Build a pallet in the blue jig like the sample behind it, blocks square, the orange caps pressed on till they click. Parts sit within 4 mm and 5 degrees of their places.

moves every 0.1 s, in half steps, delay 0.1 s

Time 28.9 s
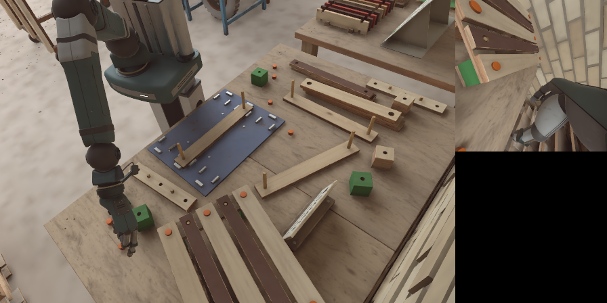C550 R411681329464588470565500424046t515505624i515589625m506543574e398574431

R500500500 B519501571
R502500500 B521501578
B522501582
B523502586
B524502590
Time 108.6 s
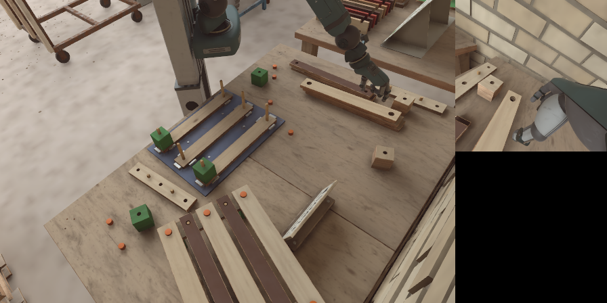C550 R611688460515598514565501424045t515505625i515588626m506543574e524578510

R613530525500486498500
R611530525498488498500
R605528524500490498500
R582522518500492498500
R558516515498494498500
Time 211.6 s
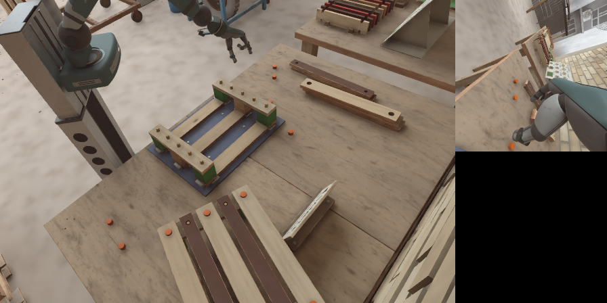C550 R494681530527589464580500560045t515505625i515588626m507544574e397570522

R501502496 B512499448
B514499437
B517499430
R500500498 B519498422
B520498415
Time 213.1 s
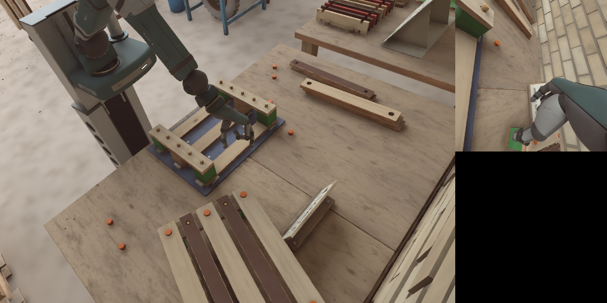C550 R485682404496589455600500491045t515505625i515588626m507544574e408570463

B510498462
R502498502 B507499474
B504499486
R501500504 B504499496
R500500502 B511499498
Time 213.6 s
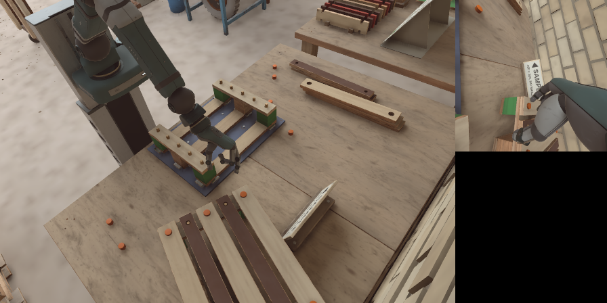C550 R474681384490589456598500478045t515505625i515588626m507544574e406570453

B523499495
B537498489
B548498486
B557498485
B563498485
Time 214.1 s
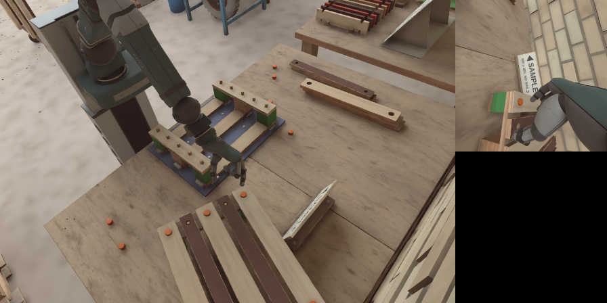C550 R480681371489589456597500475045t515505625i515588626m507544574e413570441

B566498482
B566498482
B564498483
B558499485
B550499487
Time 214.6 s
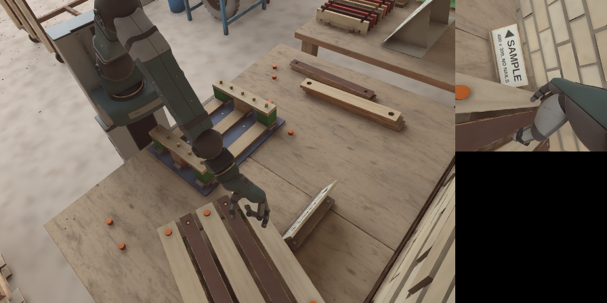C550 R493681338486589457595500468045t515505625i515588626m507544574e432570413

B539499489
B527499493
B514499498
hold
hold
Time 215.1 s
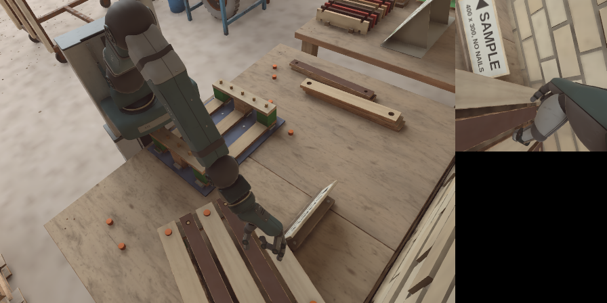C550 R500682320484589458594500465045t515505625i515588626m507544574e442570397

hold
hold
hold
hold
hold
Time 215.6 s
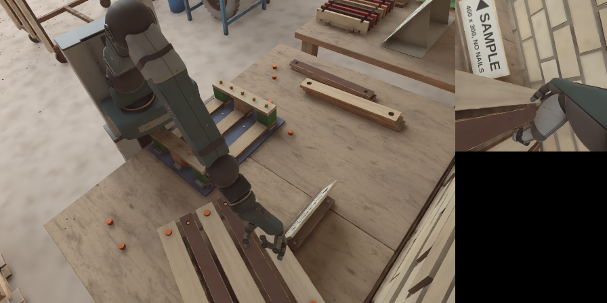C550 R500681320484589458594500465045t515505625i515588626m507544574e441570397

hold
hold
hold
R503480505 B500500500
R509462516500496500500
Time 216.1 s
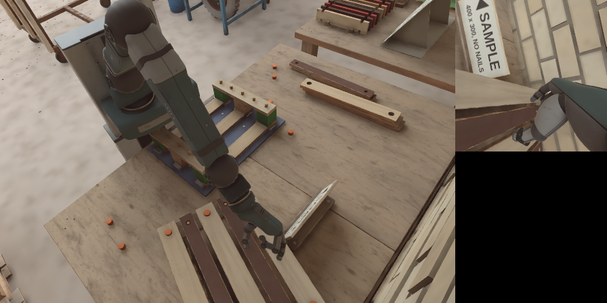C550 R500681320484589458594500465045t515505625i515588626m507544574e441570397

R527466545500490500500
R543486573500486500500
R554504590500482500500
R557512595500480500500
R558516597500480500500
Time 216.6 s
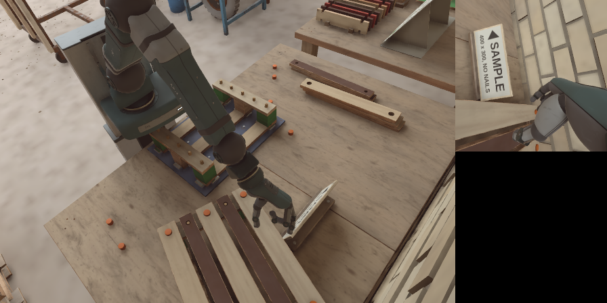C550 R509676335489589456597500476045t515505625i515588626m507544574e442565405

R560516597502478500500
R560516597502478500500
R558516597500478500500
R560516597500478500500
R560516599500478500500
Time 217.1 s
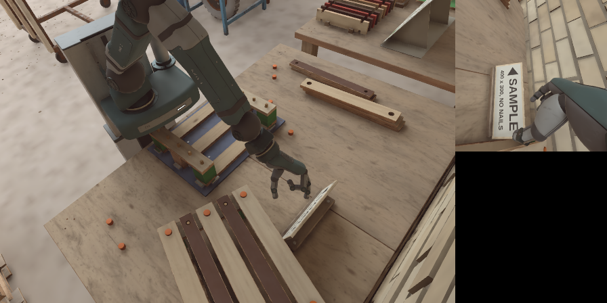C550 R523681360498589454600500495045t515505625i515588626m507544574e448564413

R560516599502478500500
R558516599502478500500
R558516597500478498500
R560516597500478498500
R560516599500478498500
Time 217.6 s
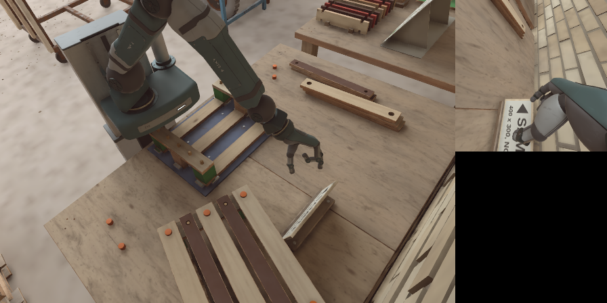C550 R538685385507589455599500515046t515505625i515588626m507544574e455566421

R558516599502480500500
R558516599502480500500
R558514597500480500500
R558514599500480498500
R558516599500480498500
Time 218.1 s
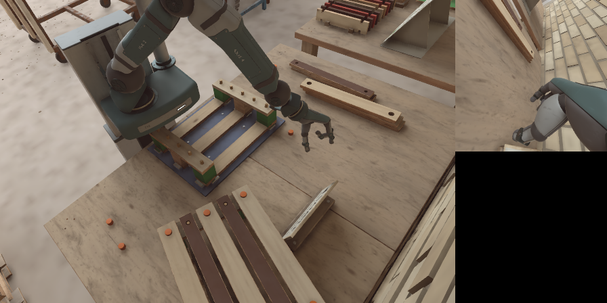C550 R552689409514589457595500532046t515505625i515588626m507544574e464571430

R558516599500480500500
R558516599500482500500
R556516599500482500500
R556516599500482500500
R558514597500484498500
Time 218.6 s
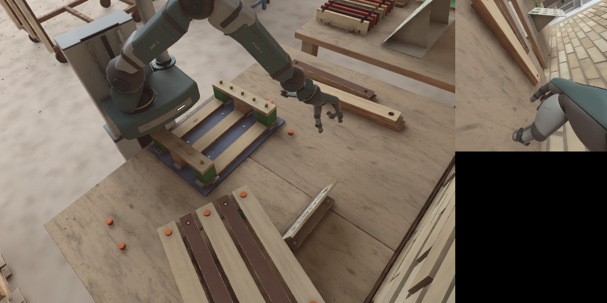C550 R567693434521589460588501548046t515505625i515588626m507544574e472578440

R558514599500484498500
R556516599500484498500
R556516599500484500500
R556516597500486500500
R556514597500486498500
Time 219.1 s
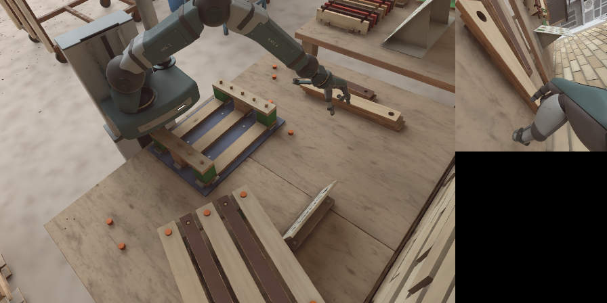C550 R582697459526589464580501560046t515505625i515588626m507544574e479590450

R555514594500488498500
R552514589500488498500
R540512570500490498500
R528508549
R513502525
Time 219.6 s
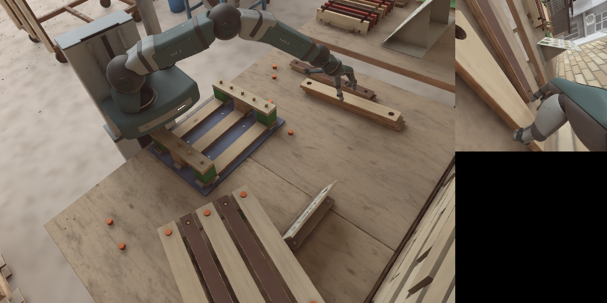C550 R594701480530589467573500568046t515505625i515588626m507544574e484606460

R504500511500498500500
hold
R500500502500500500500
R498504500
R498520500
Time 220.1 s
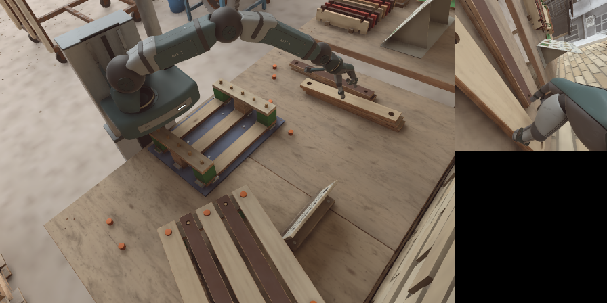C550 R595701483531589467573500568046t515505625i515588626m507544574e485609461

R497536497
R498542498
R500532500
R498518500
R498506500
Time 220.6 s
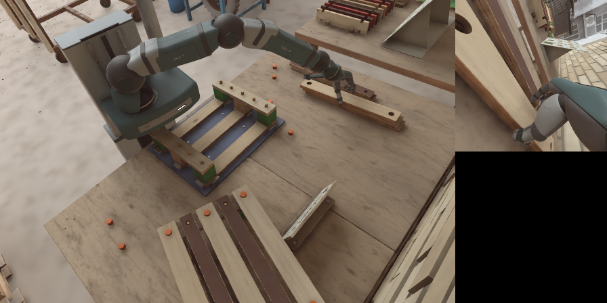C550 R595709483531589467573500568046t515505625i515588626m507544574e486614461

hold
Rt500505500i500496500
Rt500511500i500490500
Rt500511500i500490500
Rt500510500i500489500
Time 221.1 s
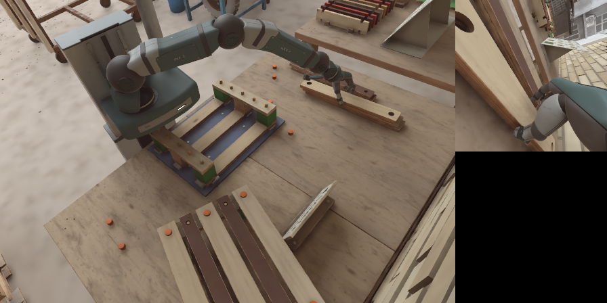C550 R595709482531589467573500568036t515511625i515582626m507544574e486615461

Rt500502500i500498500
Rt500509499i501490499m500500497
Rt501518497i502482497
Rt501519497i502481497m500500497
Rt502523496i502478496m500500497
Rm500500497
Rm500500497
Rm500500497
hold
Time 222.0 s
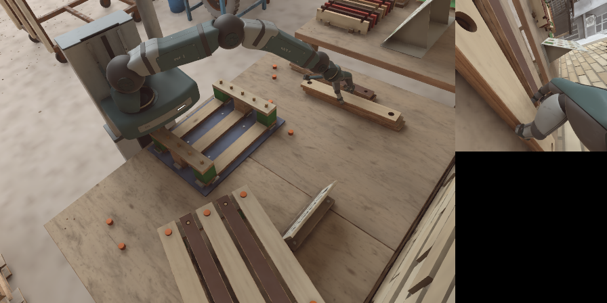C550 R595709482531589467573500568032t515514624i515580626m507544568e486615461

R500496500t501522496i502478496m500500497
R500484500
R501468496
R505448479500504498500m500501498
R510432457500506498500
R513428433500510500500
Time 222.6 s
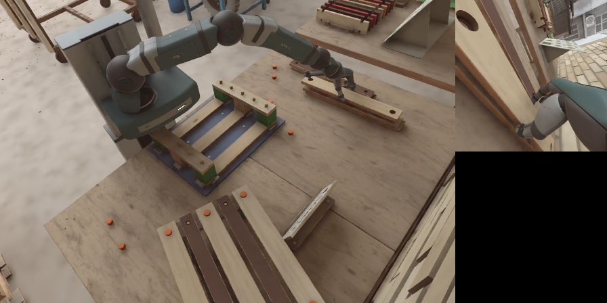C550 R595704481531589467574500568032t516514624i515580626m507544564e485611460

R518426420500512502500
R519428416500512502500
R518432420500512500500
R513446433500510500500
R509462453500506500500
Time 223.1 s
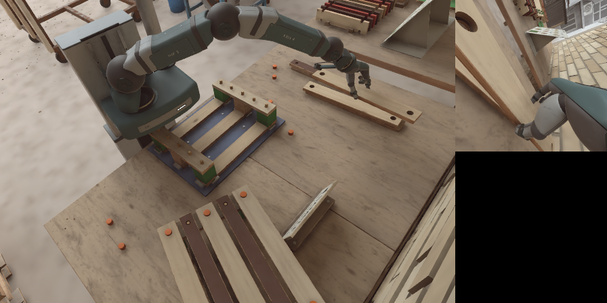C550 R600686462527589464580500560033t516514624i515580626m507545563e484602452

R506480475
hold
R498498498500500500500
hold
hold
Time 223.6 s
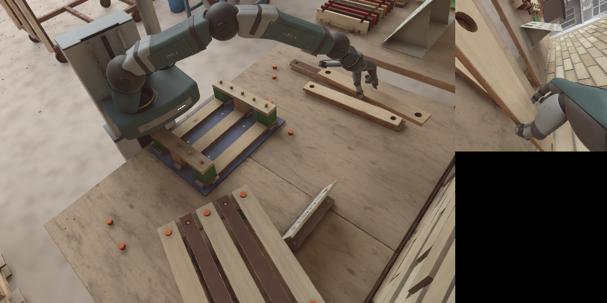C550 R601681456526589463582500558033t516514624i515580626m507545563e484600450

B498500496
B493500490
B488500481
B483500473
R498498498 B478501465
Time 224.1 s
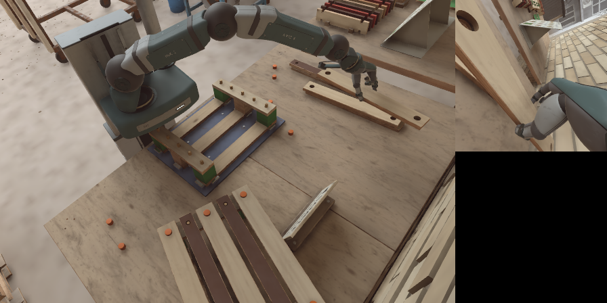C550 R600681453525589462583500556033t516514624i515580626m507545563e482600449

B473501457
R498498498 B469501451
B466502446
B461502438
R498498498 B458503433
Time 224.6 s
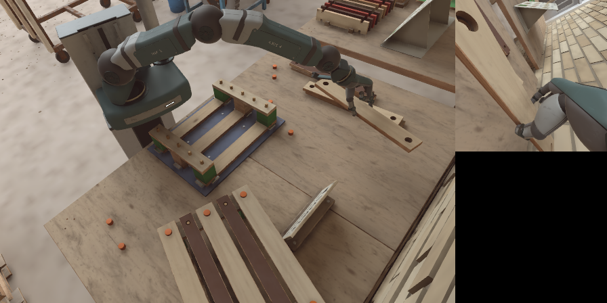C550 R589681433519589459591500542033t516514624i515580626m507545563e472600448

B454503429
R498496500500502498500 B451504424
B449504421
R498498500500500500500 B447504418
B445505417
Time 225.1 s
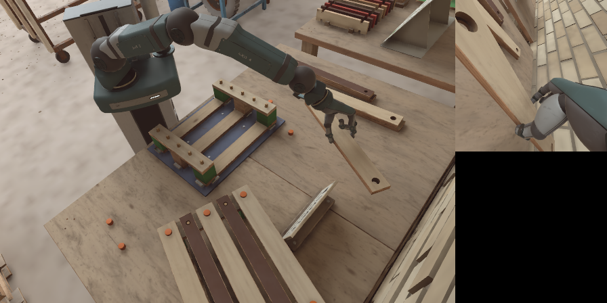C550 R564681404508589456599500517033t516514624i515580626m507545563e455600448

R500498500 B444505414
B443505413
B444505415
B443505414
B444505415
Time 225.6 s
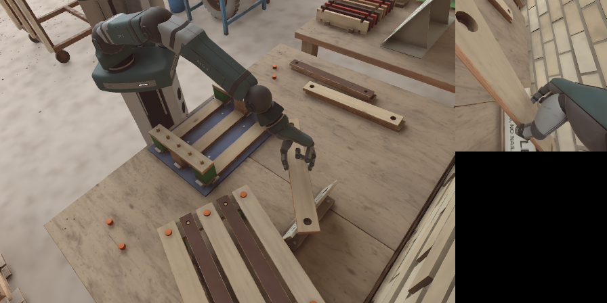C550 R526681379494589455599500486033t516514624i515580626m507545563e436600455

B445505416
B447505418
B449505422
B451504426
B454504431
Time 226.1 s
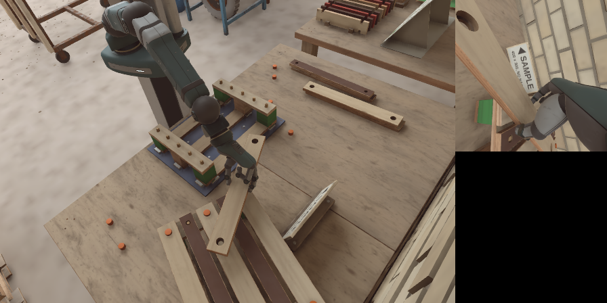C550 R483681368480589459590500456033t516514624i515580626m507545563e420600468

B457503436
R500500500 B460503440
B464503446
B468503452
B473502461
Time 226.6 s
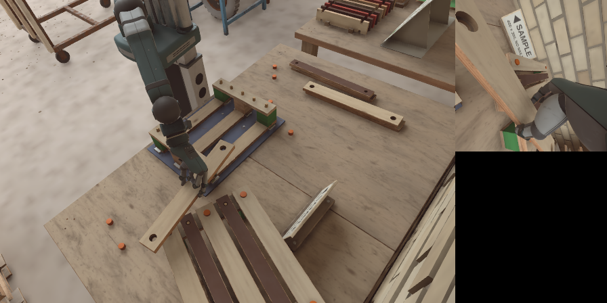C550 R449681369471589465577500436033t516514624i515580626m507545563e411600480

R500498500 B477502468
B482501476
R500498500 B487501482
R502498500 B492501489
hold
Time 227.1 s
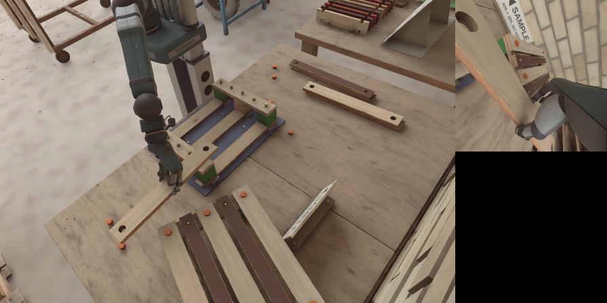C550 R433681373468589469569500428033t516514624i515580626m507545563e409600487

B494501498
B485501498
R500498502 B473501499
B462501505
B452500509
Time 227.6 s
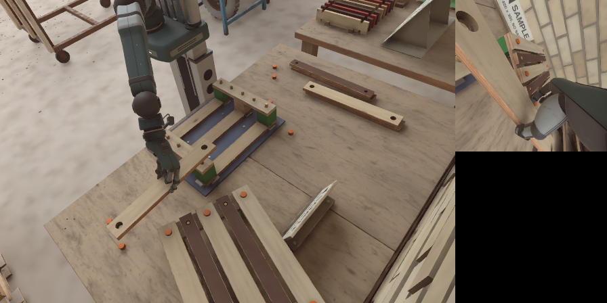C550 R432681376467589470567500426033t516514624i515580626m507545563e411600492

B444500510
B437499509
B433499508
B430499507
B430499506
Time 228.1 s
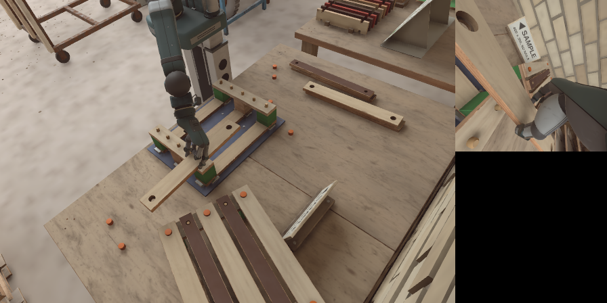C550 R454681397467589469568500427033t516514624i515580626m507545563e432600513

B432498505
B435498505
B440498503
B447498501
B457498500
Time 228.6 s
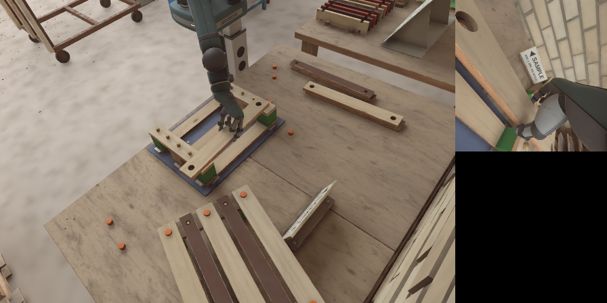C550 R481681422467589469569500427033t516514624i515580626m507545563e457600538

B467499498
B478499497
B489499497
hold
hold
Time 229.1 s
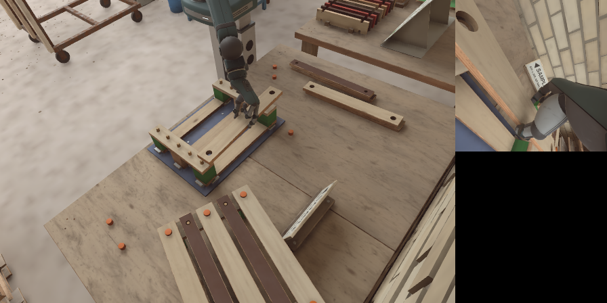C550 R492681434467589469569500427033t516514624i515580626m507545563e468600549

hold
hold
R495502503 B500500500
R489506502498502500500
R483510502498504498500
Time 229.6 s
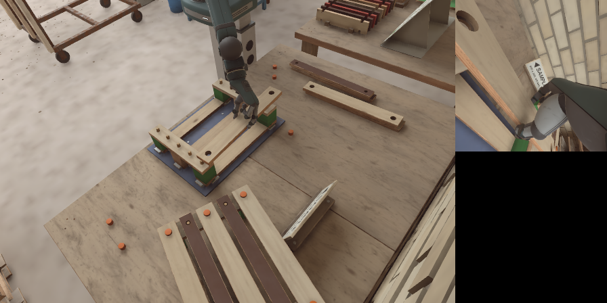C550 R491681433467589469569500427033t516514624i515580626m507545563e468600549

R483512502498504498500
R481516504498504498500
R481514504496504499500
R483510502
R489506502498502500500
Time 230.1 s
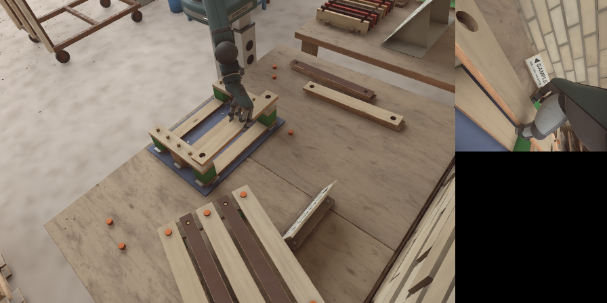C550 R486685434468589469566497425033t516514624i515580626m507545563e466600548

R494504501
hold
hold
R500498502
hold
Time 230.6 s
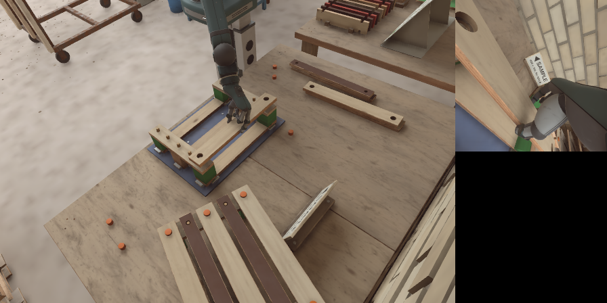C550 R485686434468589468565497424033t516514624i515580626m507545563e465600548

R500504500502500500500
R498512500
R498516500502502500500
R500514500
R500514502
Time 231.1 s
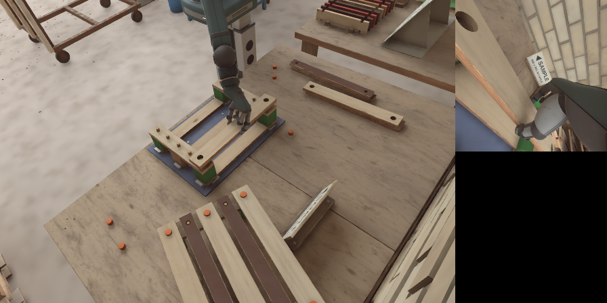C550 R484688434467589469565498424033t516514624i515580626m507545563e465602548

R500514502500500500500
hold
hold
hold
hold
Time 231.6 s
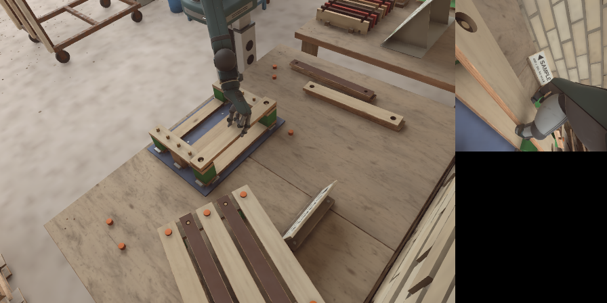C550 R484691434467590470565498424033t516514624i515580626m507545563e465603547

hold
R500504500
R500510500t500517497i502483497
Rt500506500i501494500
Rt500499500i500501500
R500502502t500497500i499503500
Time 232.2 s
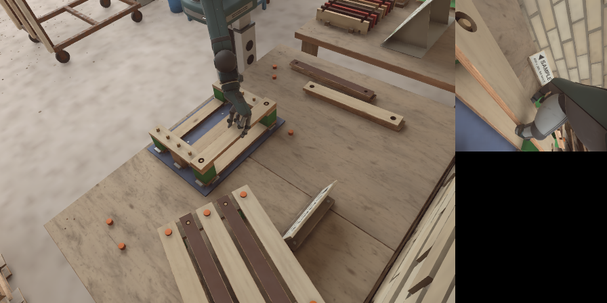C550 R484692434467590470565498424034t515513625i516580626m507545563e465604547

Rt500495500i499505500
Rt500494500i500506500m500499505
Ri500504500m500500506
Rt500498500i500501500m500500506
R500496500m500500506
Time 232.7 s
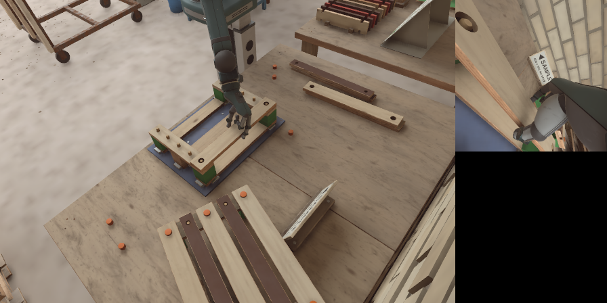C550 R484693434468590470565498424043t515507625i515587626m507544568e465604547

R500480500m500499505
R501464506500498502500t500498500i500502500
R510454531497492505500
R516456555493484511500m500500501
R517466559493484511500
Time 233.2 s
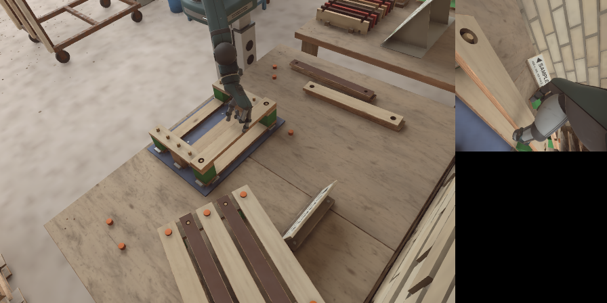C550 R486686438467588467568498427045t515506625i515588626m507543574e466598549

R514478546496488509500
R507490524499492506500
hold
hold
hold
R500500502
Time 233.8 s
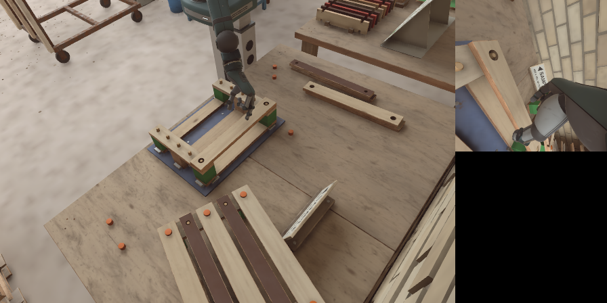C550 R488682445464585461574500433046t515505625i515588626m507543574e466587555

hold
B505500503
B513500509
B524500516
B533501522
R500500498 B542501528
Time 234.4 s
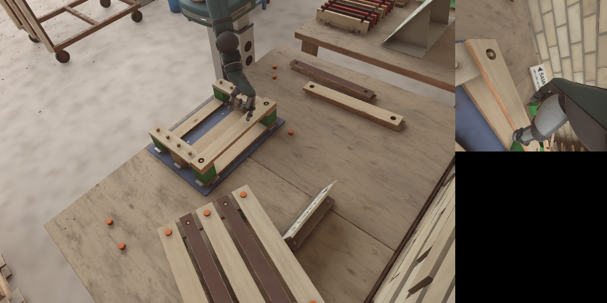C550 R488681443465585461575500434046t515505625i515588626m507543574e465587552

B550502533
B557502537
B563502540
R500502500 B568503542
B571503545
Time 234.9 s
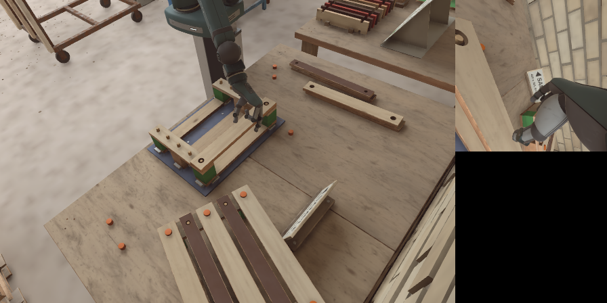C550 R494681427470585457583500444046t515505625i515588626m507543574e458587533

B572503546
B572503545
B571503546
B569503543
B565503541
